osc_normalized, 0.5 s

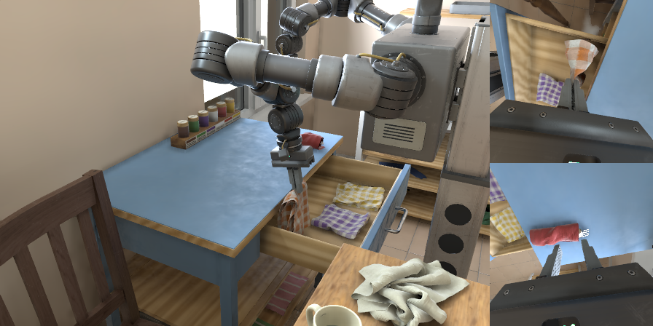R 508 -203 920, 0 -1 -100, 100 1 0, 38. L 294 181 800, -22 0 -98, 98 0 -22, 3. Base. Camera -115 1179 1385, 46 -78 -43, -87 -50 -1

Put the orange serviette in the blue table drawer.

[0.000, 0.000, 0.000, 0.000, 0.000, 0.000, 0.31, -0.159, -0.039, -0.221, -0.007, -0.016, 0.012, 1.00, 0.000, 0.000, 0.000]
